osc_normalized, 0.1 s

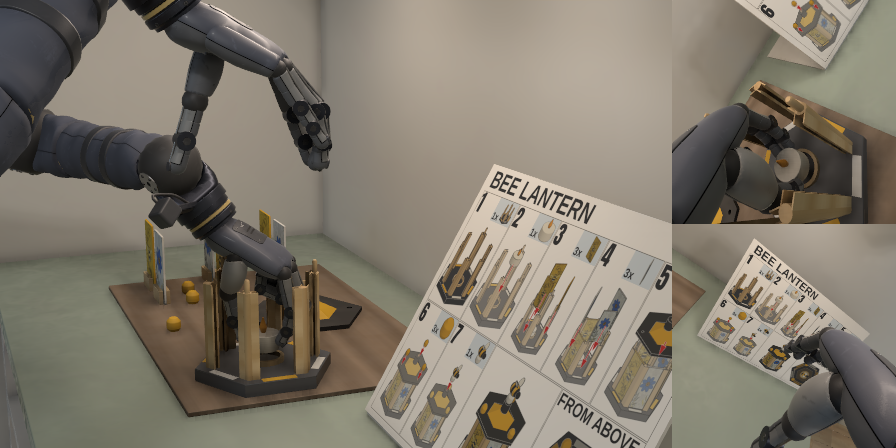R 555 -280 314, 0 0 -100, 100 0 0, 96, tips 15 -12 123, 21 106 124, 4 106 125, -13 107 122, -28 104 102. L 622 13 57, 2 6 -100, -93 37 0, 31, tips 15 -23 124, 23 -69 126, 6 -69 125, -10 -43 56, -22 -42 51. Camera 386 -1223 470, 25 94 -22, 97 -26 -1

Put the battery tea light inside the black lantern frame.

[0.000, 0.000, 0.000, 0.000, 0.000, 0.000, -1.00, 0.000, 0.000, 0.000, 0.000, 0.000, 0.000, 0.000, 0.000, 0.000, 0.000, 0.000, 0.000, 0.000, 0.000, 0.000, 0.000, 0.002, -0.031, 0.000, 0.000, 0.000, 0.67, 0.000, 0.000, 0.000, 0.000, 0.000, 0.000, 0.000, 0.000, 0.000, 0.000, 0.000, 0.000, 0.000, 0.000, 0.000]
